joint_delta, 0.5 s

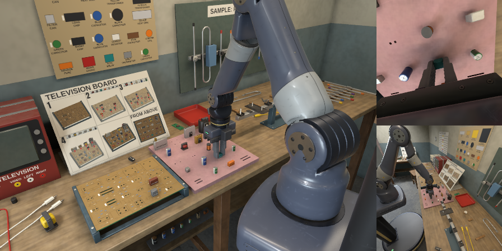R joints 22 44 107 0 29 -6, 402 -141 17, 0 0 -100, -28 -96 0, 19. Torso joints 525. Base. Camera -31 540 564, 57 -67 -47, -78 -63 -4

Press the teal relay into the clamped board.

R470430510500561530481 B500500500
